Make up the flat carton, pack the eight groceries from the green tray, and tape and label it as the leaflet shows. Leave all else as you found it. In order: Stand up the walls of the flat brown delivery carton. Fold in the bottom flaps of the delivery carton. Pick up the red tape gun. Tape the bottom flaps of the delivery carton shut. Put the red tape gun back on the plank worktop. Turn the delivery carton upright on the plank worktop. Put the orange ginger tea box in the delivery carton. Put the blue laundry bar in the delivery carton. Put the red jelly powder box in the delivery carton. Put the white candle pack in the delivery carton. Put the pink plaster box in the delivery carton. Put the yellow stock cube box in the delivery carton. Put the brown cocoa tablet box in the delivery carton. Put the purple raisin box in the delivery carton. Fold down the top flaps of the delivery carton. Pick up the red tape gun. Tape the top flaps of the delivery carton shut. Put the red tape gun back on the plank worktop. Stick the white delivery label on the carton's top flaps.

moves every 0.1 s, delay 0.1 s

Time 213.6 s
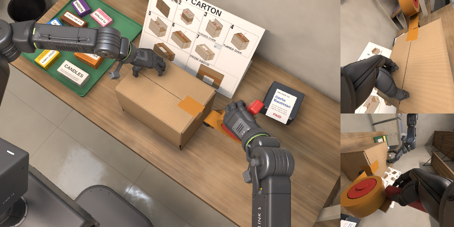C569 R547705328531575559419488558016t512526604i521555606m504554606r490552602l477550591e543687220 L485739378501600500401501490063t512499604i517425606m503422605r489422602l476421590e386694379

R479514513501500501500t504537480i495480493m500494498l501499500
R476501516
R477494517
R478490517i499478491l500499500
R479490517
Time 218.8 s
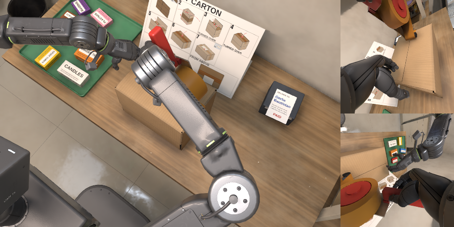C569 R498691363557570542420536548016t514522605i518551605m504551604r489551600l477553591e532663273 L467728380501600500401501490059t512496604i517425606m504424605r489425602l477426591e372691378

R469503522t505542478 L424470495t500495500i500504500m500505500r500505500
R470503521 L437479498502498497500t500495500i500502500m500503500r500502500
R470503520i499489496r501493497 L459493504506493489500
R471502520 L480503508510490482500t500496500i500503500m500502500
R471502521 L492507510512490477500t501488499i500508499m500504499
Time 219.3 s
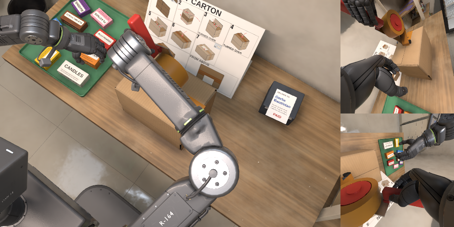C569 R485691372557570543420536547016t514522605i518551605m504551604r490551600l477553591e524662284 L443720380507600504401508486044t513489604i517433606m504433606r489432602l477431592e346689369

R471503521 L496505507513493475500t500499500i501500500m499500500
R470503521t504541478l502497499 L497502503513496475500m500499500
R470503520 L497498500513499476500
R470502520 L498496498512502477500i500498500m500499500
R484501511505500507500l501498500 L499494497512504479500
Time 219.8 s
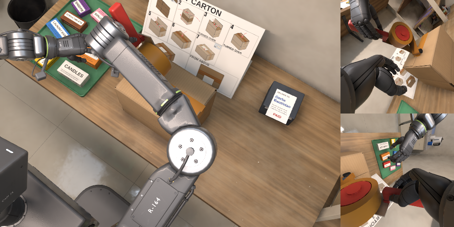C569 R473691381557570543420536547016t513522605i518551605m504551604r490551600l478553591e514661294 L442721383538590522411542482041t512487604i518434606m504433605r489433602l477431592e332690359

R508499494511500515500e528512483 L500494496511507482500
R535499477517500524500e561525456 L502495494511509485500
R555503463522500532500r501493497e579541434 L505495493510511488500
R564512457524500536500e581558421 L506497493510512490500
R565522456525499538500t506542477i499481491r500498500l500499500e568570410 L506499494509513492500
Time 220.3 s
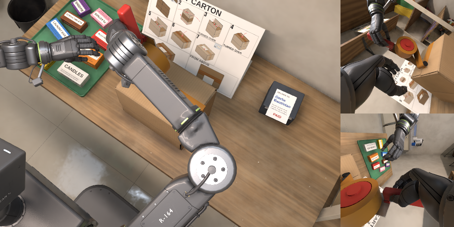C569 R479689376540572556414508551016t512523604i517551605m504552604r490552600l477553592e524666287 L443718382560574529423563499042t512488604i518433605m503433605r489433602l477431592e328690354

R561531459524500537500l499499500e552573409 L506500495509514494500e501502500
R555530461524500535500t499537479i499474488m500491496r500501501e535566412 L506500493509515497500e503502504
R546530462521500531500r500499500l500499500 L507499489509516500500e509503509
R537530468518500526500 L509500488509516502500e511504511
R528524478514501519500t498520492i499487495m500495498l500499500 L511500488508517504500
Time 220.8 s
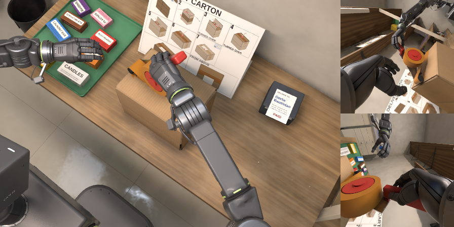C569 R500700362506562579424452543015t517526604i519555606m504553604r490551601l477551591e544691253 L446718380570567525429567522042t512488604i518433605m503433605r489433602l477431592e328691355

R518516489t501500500i500501500m500499500r500499500l500501500 L513500489508517506500
Rt502500500m500501500r500500499l500502500 L514498488509517508500
Rt502500499i500503500m500502500r500502500l500503500 L515496487510517510500
Rt500500499i500503500m500503500r500503500l500503500 L517494485511516512500
Rt500499499i500504500m500503500r500503500l500504500 L519491484512515515500
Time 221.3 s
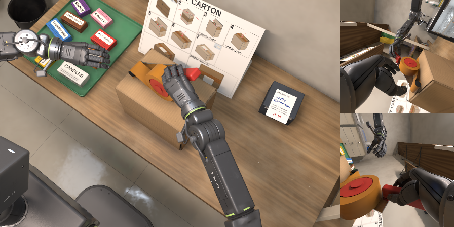C569 R505705358499554584431439539020t519522604i518557605m504554604r490552601l477553591e545701243 L452717375569571516431556546042t512488604i518433605m503433605r489433602l477431592e334692360

R502500497499502503500t497493500i500506500m500507501r500508501l500509500 L521489483513514517500
R506499497497504509500t495493500i499503500r500507501 L521487483515513519500
R512493495495503511500t493494500m500503501l500506500 L522486482517511521500
R518484492493499511500t496499500m500501500r500502500 L522485481519508523500
R523476491488491511500r500501500 L522486479521505525500
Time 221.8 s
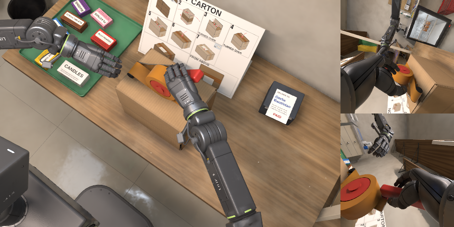C569 R508705358497557582437435543033t513516604i518562605m504561605r490560602l477562592e545700241 L460713368553582520432528567042t512488604i518433605m503433605r489433602l477431592e347686369

R528469489482482514500t500502500l500501500 L523486478523503526500
R529465489477475517500 L523487478526500526500
R528464488476471519500 L523489477528498526500
R522469490480475516500 L523492476530496525500
R513480492487484511500 L522494475531495523500
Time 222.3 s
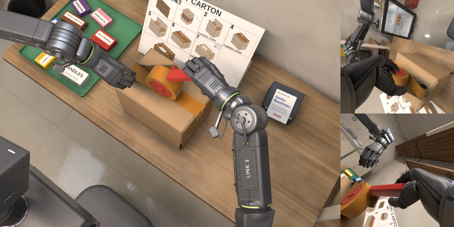C569 R518694353465572560439434545031t513517604i518562605m504561605r490561602l477563592e544702247 L468709361524585547432480571042t512488604i518433605m503433605r489433602l477431592e369668375

R505489495 L522496474532494521500
L521497473534494518500e579447465
L517498477529495513500e566453461
L510499485519497507500e542468470
R499500500500500499500
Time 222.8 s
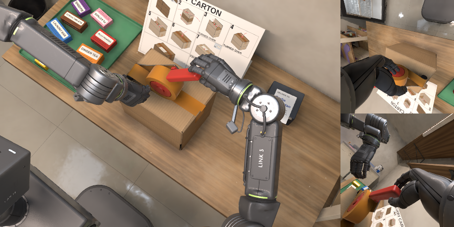C569 R520690351454574550440433544031t513517604i518562605m504561605r490561602l477563592e543699254 L476707352499560580439437547042t512488604i518433605m503433605r489433602l477431592e399647365

hold
L498500501501500500500
L498500500
hold
hold
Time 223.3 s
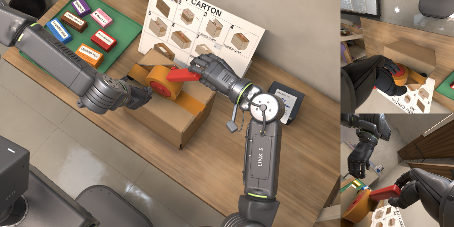C569 R520690352455574549439434544031t513517604i518562605m504561605r490561602l477563592e543699254 L477707352498556583439434543042t512488604i518433605m503433605r489433602l477431592e404643361

hold
R497499499
R497499498 L498500499
R497499498 L498500499
hold
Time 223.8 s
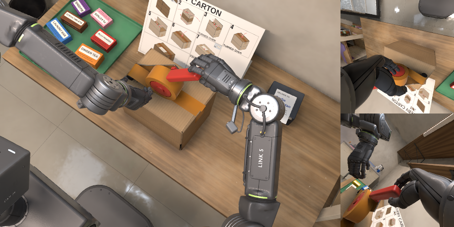C569 R520690351455574550439434544031t513517604i518562605m504561605r490561602l477563592e544699254 L477707351498556583439434543042t512488604i518433605m503433605r489433602l477431592e404643361

hold
hold
L516500494499498500500e519493487
L533500489500495501500e537492477
L549500485500493501500e552495471
L554500484500493500500
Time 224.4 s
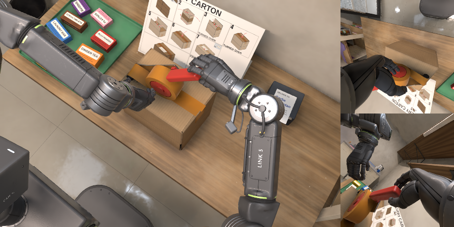C569 R519690351455574549439434544031t513517604i518562605m504561605r490561602l477563592e544699253 L480707350496557582439434543042t512488604i518433605m503433605r489433602l477431592e408642358

L550500494
L542500507500498499500
L533499524
L527499534
L520499533
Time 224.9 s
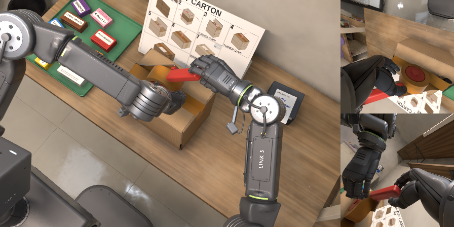C569 R520690351455574550439434544031t513517604i518562605m504561605r490561602l477563592e544699253 L499707349490557582436433538042t512488604i518433605m503433605r489433602l477431592e425645351

L514500526t500497500i500503500m500503500r500503500l500503500
L507500515t500495500i500505500m500505500r500505500l500505500
Lt500495500i500505500m500505500r500505500
Lt500496500i500505500m500505500r500505500l500505500
L499499501t500496500i500505500m500505500r500505500l500505500
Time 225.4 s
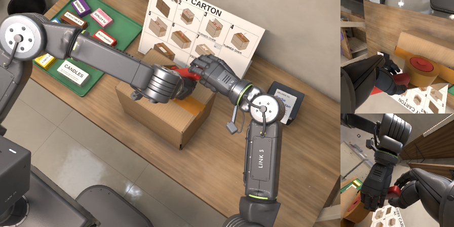C569 R520690351455574550439434544031t513517604i518562605m504561605r490561602l477563592e544699253 L506708358490557582436433539035t513484604i518437605m503437605r489437602l476435592e427649352

R498499500 Lt500496500i500505500m500505500r500505500l500505500
Lt500496500i500506500m500505500r500505500l500505500
L498499500t500496500i500506500m500505500r500505500l500505500
Lt500496500i500506500m500505500r500505500l501505500
Lt500496500m500505500r500505500l501505500
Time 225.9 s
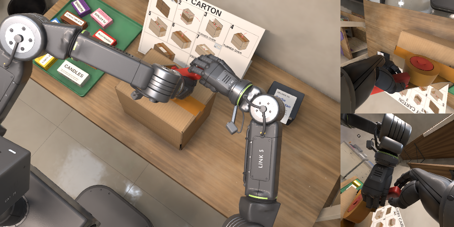C569 R520690351455574550439434544031t513517604i518562605m504561605r490561602l477563592e544699253 L506708359490557582436433539022t513479604i518445606m503445605r489444602l476442592e427649352

L498499500t500499500i500502500m500501500r500506500l500506500
Lt501488497i499507498m500503499r500506500l500505500
Lt502477492i499512495m500505497r501504499
Lt503470487i499516493m500508496r501505498
Lr501506498l501503499
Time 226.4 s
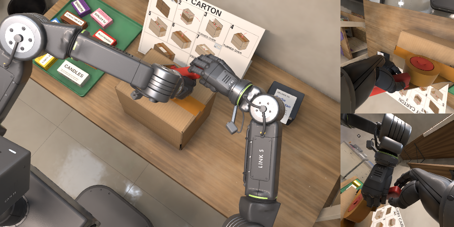C569 R520690351455574550439434544031t513517604i518562605m504561605r490562602l477563592e544699253 L506708359490557582436433539018t513477605i517447606m503447606r489448603l477449592e427649352

Lt503471488i500517494m501508497
hold
Rr500500501 Lt502471488
Ll500502500
hold
R499498499t500497500i500503500m500503500r500503500l500503500
R503493497t500496500i500504500m500504500r500504499l500504500 Lr500506498l501503499
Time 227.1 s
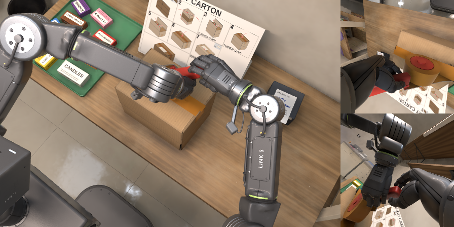C569 R520690351455574550439434544031t513517604i518562605m504561605r490562603l477563592e544699253 L506707359490556582436433539017t514477604i519448606m504448605r489449603l477449592e427649352

R508486494500500498500r500504499l500504500
R514478490499501497500
R518473488499502495500
R518471487498502494500
R517477487497502491500r500499500 L497497501499501499500
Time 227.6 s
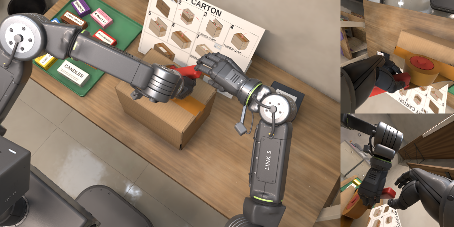C569 R525684348458576549438436545039t513514604i518565605m504565605r489567602l477568592e544695252 L506707359490556582436433538017t514477604i519448606m504448605r489449603l477450592e427649352

R516502486496504484500 L491486507495505493500
R515531485494506477500 L482474515491509485500
R514553483492508471500 L469463524485508476500t501470487r501507497l501502500
R513563483491509468500 L458459529481505470500
R512566483491509467500 L449461535477502466500e398520541
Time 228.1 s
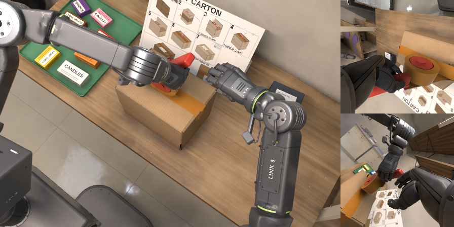C569 R533691342483587545427458554039t513513604i518566605m504565605r489566602l477568592e545691247 L501700363506565576430449550016t514477604i519448606m504448605r489450603l478450592e416648359

R509567485491508468500 L444468538476500465500e394533534
R497565495492507473500 L442478540476500465500e397545525
R481560508494505479500 L445488538478500468500t500471487r501506498
R464551522 L459495528484499477500
R453542531
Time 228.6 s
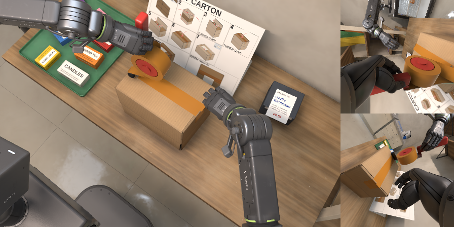C569 R534717340521591535424493565039t513513604i518566605m504565605r489566602l477568592e545693239 L482690377540575553420501559017t514477604i519448606m504448605r489449603l478449592e376660373

R448536535
R449534535500500499500
R459533528
R470531519
R483529509
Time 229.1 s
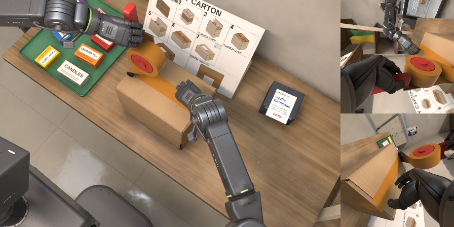C569 R516732353525591534424497565039t513513604i518566605m504565605r489566602l477568592e544698253 L478690380545575549419510558016t513477604i519448606m504448605r489449603l477449592e367666373

R492526503 L498502500
R497518501 L496503503498500499500
L492503506498501498500
L489503509497501498500
L488504512497500498500t501471488m500506497r501507497
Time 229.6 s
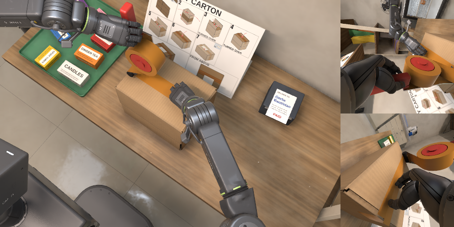C569 R513739355525590535424496565039t511513604i516565605m504565605r489566602l477568592e543702255 L477690381546574549420511559016t513477604i519448606m504448605r489449603l477449592e366667373

Rt502500501 L488504513497500498500
L487504513497500497500
Rt503500501i502502500 L481504517495500494500
L475505521491500490500
Ri503502501 L470505524489500486500
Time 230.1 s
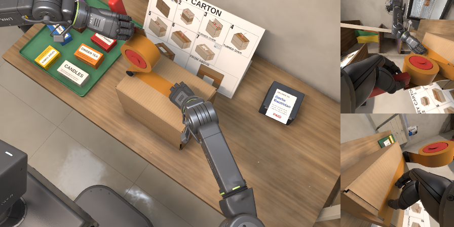C569 R513739355525590535424496565039t511513604i516565605m504565605r489566602l477568592e543702256 L471690385550574545421519558016t513477604i519448606m504449605r490450602l478451592e360671373

Rt504500501 L467505525488500484500
Ri503502501 L466507526487500483500
R501507499t504501500i504503500 L465508526487500483500
Rt504501500i504503500 L465509526487500483500
Rt504501500 L465509526487499482500
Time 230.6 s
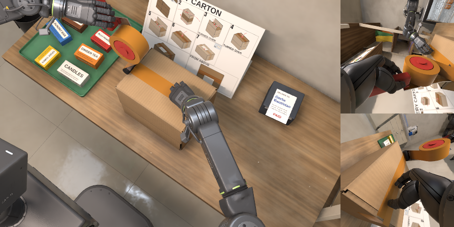C569 R513738355525590535424496565039t512513605i517565605m504565605r489566602l477568592e543702256 L458692395566568532428545553017t514478604i519449606m504449605r490450602l478450592e347683369

Rt504501500i503503501 L465512524487499482500m500505499r501506497l500503499
Rt504501500 L466516524487499482500
L467518523487500482500
L468520523487500481500
Ri502504501 L471523521488499481500r500505498l501503499
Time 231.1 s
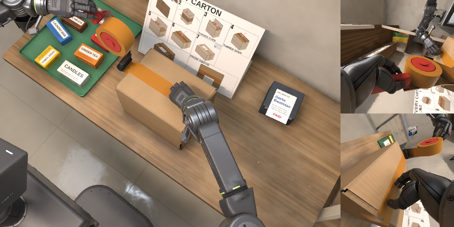C569 R513738355525590535424496565040t512513604i518565605m504565605r489566602l477568592e543702255 L445698404580555521441569543017t513478604i519449606m503449605r490449602l478449592e338691364

L474526519488499481500
L477528517488499482500
Rt504501500 L479528515488499483500
L486520511491500488500
R500507499499500500500i502505501 L492511506495500493500
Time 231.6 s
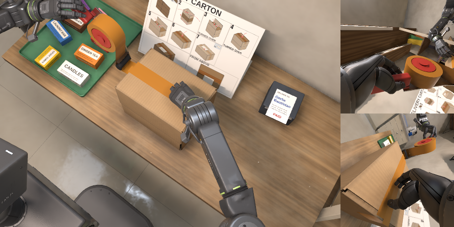C569 R513738355525590535424496565040t512512604i518565605m504565605r489566602l477568592e543702255 L435708412591538515460587529017t513478604i519449605m503449605r490449602l478449592e337697362

Rt505502500
hold
Rt505502501 L501499498499500499500t502470488l500503499
Ri502506501
hold
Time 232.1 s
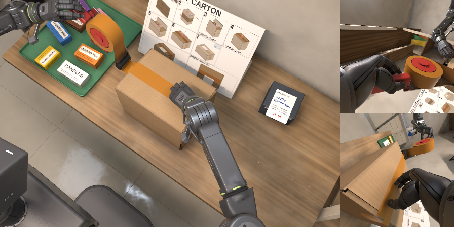C569 R513738355525590535424495565039t512513605i518565605m504565605r489566602l477568592e543702255 L434710413593535514463589527017t513478604i519449605m503449605r490449602l478449592e337698362

Rt505502500
hold
L501499500499500498500
Ri502507500 L502499500
L502499500
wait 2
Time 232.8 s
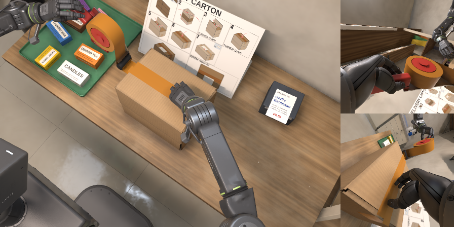C569 R513738355525590535424496565039t512513605i518565605m504565605r489566602l477568592e543702255 L435710413593534513464589527017t513478604i519449605m503449605r490449602l478449592e338698363

hold
L503508493501500494500
L506516488502500490500
Rt506501500 L508515487501500490500t503470488i497515494l499502499
R500507500 L509507489
L509499491e503501502
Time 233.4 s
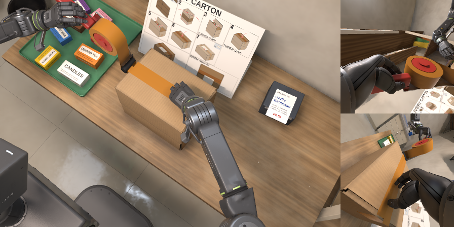C569 R513738355525590535424496565039t512513605i518565605m504565605r489566602l477568592e543702255 L436714410595526514471591528017t513478604i518449605m503449605r490449602l477449592e339701363

Ri501507501 L510495492i500514495e502497502
L512493491t505469488i500512495
L514492490i500510496
L512494491t507467488m500502499
L509498493t509465487i500506497
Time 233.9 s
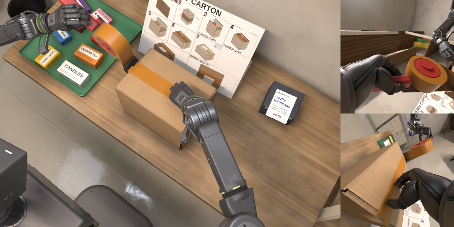C569 R513738355525590535424496565040t512512605i518564605m504565605r489566602l477568592e543702255 L440712407595526515471591529017t508482605i517454604m503451605r490449602l477447592e339700363

Ri501509500 L506504495t511464487i500504498
L505509497t512464487
L504512497t513463486i500503499l499504499
Rt506503499 L503514498
R501507499t506503500i502506501 L503514497t514463486l498504500
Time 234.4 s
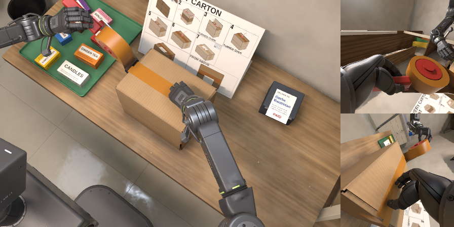C569 R513738355525590535424496565042t512512604i517567605m504565605r489566602l477568592e543702255 L441715406595527515470591529018t508483605i517455604m503451605r490449602l477446592e339701363

Rt506504500 L504513496499501498500l498503500
Ri502505501 L510501492502501502500t514463486
L517489488505502508500t514463486l499505499
Ri502504500 L523479484508502512500
L526475481509502514500t515463486l498505499
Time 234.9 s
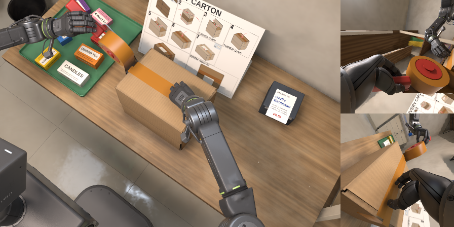C569 R513738355525590535424496565041t512512604i518567606m504565605r489566602l477568592e543702255 L444717405593533517464587534018t509483605i517455604m503451605r490450602l477447592e340701364

Rt506504500 L528475479510501515500t515462485
Ri502503500 L525477481509501513500i500502499m500505497
Ri502502501 L505486495
L483496512499501499500
Rt507505500 L464501525495501493500i500503499
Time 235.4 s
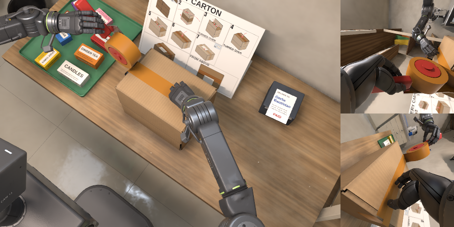C569 R513738355525590535424496565041t512513604i518568605m504565605r489566602l477568592e543702255 L450710400585548523447572546018t512483605i517453604m503452604r490451602l476449591e339696364

Ri501501500 L457498530494501492500t510464485i500506498r500503498l499503500
Ri501500500 L470480521497500495500t506467486i499511496m501507497l500502500
Ri501499500 L488461509500500500500t501471488i499517494m501508496l501502500
L503445498502500503500t496474489i499520492m501509495r500501500l502502500
Ri501499500 L510441492503500505500t495474489
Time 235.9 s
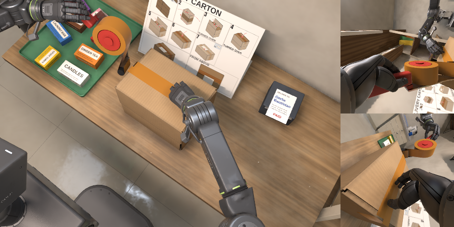C569 R513738355525590535424496565041t512513604i518568605m504565605r489566602l477568592e543702255 L439704408587545520451575544014t523474603i516446606m504450605r490453600l476452591e336694362

Ri501498500 L508455493t494474489i501519493
hold
Ri501497500 Lt493473489l501501500
hold
Ri501496500
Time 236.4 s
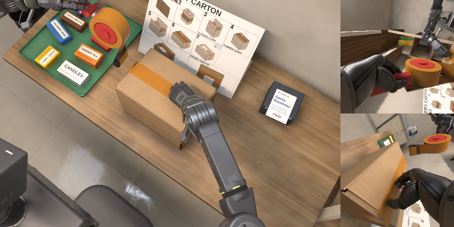C569 R513738355525590535424496565041t512512604i518568605m504565605r489566602l477568592e543702256 L441690406585549522447572546016t519477605i519448606m504450604r490452601l477452592e336691362

L501498499500500499500t496469487i498514494m500508496l502502499
R507498495 L509496494501503502500
R518482489i501495501e504488489 L522492486501510507500
R530468481 L537488477502516514500t496469487i499513495r500502499l502501499
R539458473t501500500i500499500e505484482 L547485471504519520500e546481529
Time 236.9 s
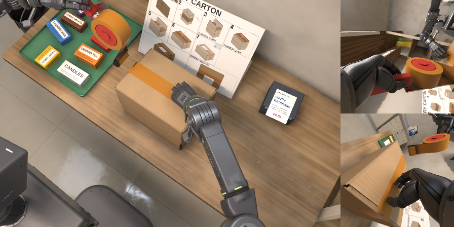C569 R516736354525591534424497565036t518516604i519564606m504565605r489566602l477568592e543701254 L445690404584552517447569549016t516478605i517449605m503450604r490451601l477452592e338691364

R543457468t495498500i499501499r500499500l500499500e506483469 L554485466507519526500
R546460465t494497500e505483466 L558486464510517532500t496469487i500512496r500502499l501500500
R544458468501498504500e503486471 L561488463514513536500
R537452474503497510500e502488480 L562490462519509538500
R524445484505495518500 L562494459525506536500
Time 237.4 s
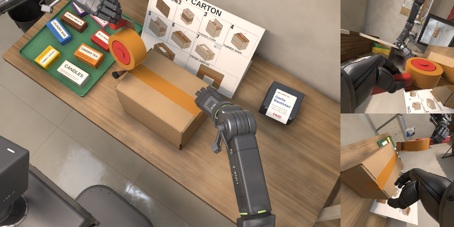C569 R533720342523591535424495564038t513514604i518564605m504565605r489565602l477567592e545694242 L467686391560580507440539570017t515478605i517449606m503450604r489450601l478450592e360680375

R508440496507493526500 L563500455531504533500
R495437506509491531500 L563508451535504528500
R487437513510491534500 L563518448537505523500
R483438516510491536500m500499500 L562527446538507518500
R481439518510490537500 L561533444538508513500t496470487i500514495m501509496r501502500l500501499
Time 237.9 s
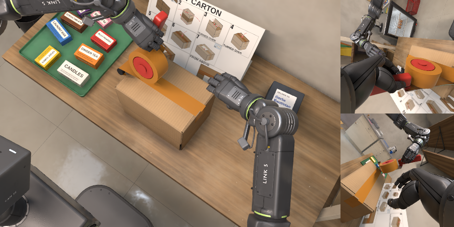C569 R534697343486588545426461555038t513514604i518565605m504565605r489565602l477567592e545692243 L491690374524587542440479578016t515478605i517448606m503449604r489450601l478450592e392658372

R483449515509492531500 L553536450534509511500
R488466510506495520500 L539538462526507511500
R493483504 L524534475517504511500
R495494502501499504500 L513526485509502509500t495470487l500499500
L505517492
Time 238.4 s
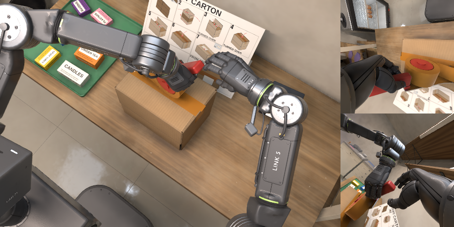C569 R529681347456575550439434544038t513514604i518565605m504564605r489565602l477567592e544693253 L509703359516569571453442567016t515477605i516448606m504449604r490450602l478450591e419650359

R497499500 L501508496502501502500
hold
R498499499
L498499499501500501500
hold
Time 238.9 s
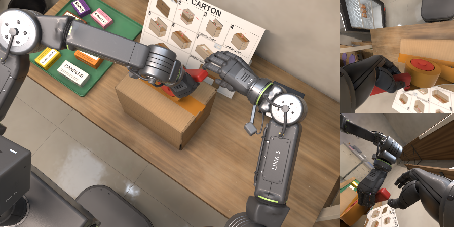C569 R528681347455574550440433544038t513514604i518565605m504564605r489565602l477567592e544693253 L510706358514567573456439566016t514477605i516448606m504449605r490449602l478449591e424651356

Lt495471487m500510495l499500500
hold
L498499499
hold
L497499499
R497499500 L496499499
hold
